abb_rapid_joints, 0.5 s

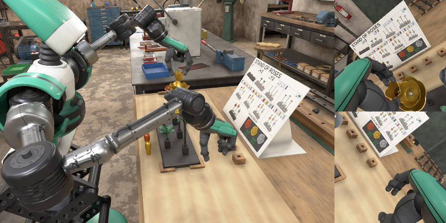R joints 95 75 -73 105 89 -63 4, 549 -302 165, 1 0 -100, 90 44 1, 43, tips 15 18 125, 24 76 126, 6 76 125, -10 41 66, -21 39 60. L joints 129 29 -86 104 81 -94 79, 502 25 304, 1 0 -100, -100 -10 -1, 31, tips 15 -23 124, 24 -69 125, 6 -69 125, -10 -41 60, -22 -41 54. Torso joints 190. Base. Camera 360 -895 598, 9 89 -44, 99 -12 -4
T_ROB_R: MoveAbsJ [94.6,75.5,-73.2,105.4,88.5,-63.2,4.3], vmax, fine, tool0;
T_ROB_R: g_MoveTo 43.3;
T_ROB_R: Set_thumb [15.4,17.5,124.7];
T_ROB_R: Set_index [23.7,76.0,125.9];
T_ROB_R: Set_middle [6.0,75.6,125.4];
T_ROB_R: Set_ring [-10.2,40.6,65.9];
T_ROB_R: Set_little [-21.2,39.2,59.6];
T_ROB_L: MoveAbsJ [128.5,29.5,-86.4,104.2,80.5,-93.9,78.9], vmax, fine, tool0;
T_ROB_L: g_MoveTo 30.8;
T_ROB_L: Set_thumb [14.6,-23.1,124.1];
T_ROB_L: Set_index [23.6,-68.5,125.3];
T_ROB_L: Set_middle [6.2,-69.3,124.7];
T_ROB_L: Set_ring [-9.8,-41.0,59.8];
T_ROB_L: Set_little [-21.7,-40.5,54.1];
Set_torso [189.6];
Set_base [0.0,0.0,0.0];

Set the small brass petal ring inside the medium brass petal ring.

T_ROB_R: g_MoveTo 43.2;
T_ROB_R: Set_thumb [15.3,17.4,124.7];
T_ROB_R: Set_index [23.7,75.2,125.9];
T_ROB_R: Set_middle [6.0,75.7,125.4];
T_ROB_R: Set_ring [-10.3,40.7,65.6];
T_ROB_R: Set_little [-20.8,39.3,59.7];
T_ROB_L: MoveAbsJ [128.1,28.5,-86.2,106.6,78.4,-91.9,77.8], vmax, fine, tool0;
T_ROB_L: g_MoveTo 16.1;
T_ROB_L: Set_thumb [15.8,-28.6,123.3];
T_ROB_L: Set_index [23.1,-65.4,124.9];
T_ROB_L: Set_middle [6.2,-68.0,124.4];
T_ROB_L: Set_ring [-9.9,-41.1,59.7];
T_ROB_L: Set_little [-20.8,-40.2,54.3];
Set_base [-0.1,-0.1,0.0];
